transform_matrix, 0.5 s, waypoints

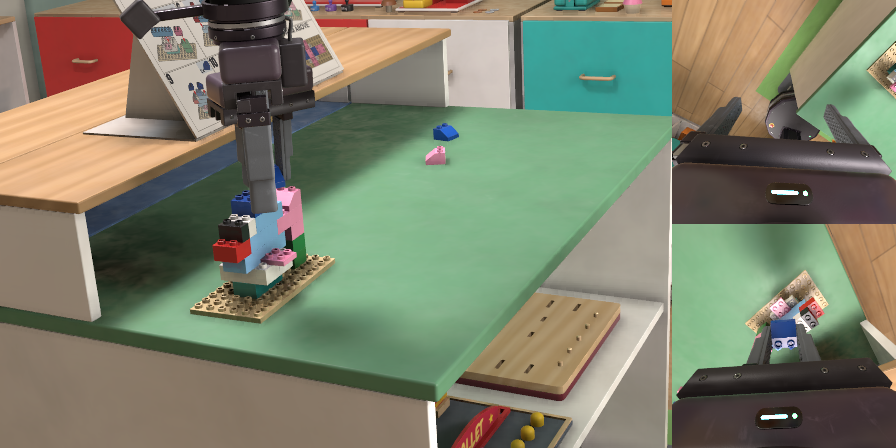R 572 -17 158, 5 -8 -100, 78 63 -1, 31. L 492 283 246, 0 0 -100, 26 -97 0, 110. Base. Camera 241 1167 519, 20 -92 -33, -98 -18 -8
right matrix: -0.624 0.780 0.051 0.572 0.775 0.626 -0.084 -0.017 -0.098 -0.013 -0.995 0.158; gripper: 0.031
left matrix: 0.966 0.257 0.004 0.492 0.257 -0.966 -0.004 0.283 0.003 0.005 -1.000 0.246; gripper: 0.110
base: 0.000 0.000 0.000

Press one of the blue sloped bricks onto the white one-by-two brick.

right matrix: 0.119 0.990 0.070 0.602 0.987 -0.111 -0.117 -0.004 -0.108 0.083 -0.991 0.170; gripper: 0.000
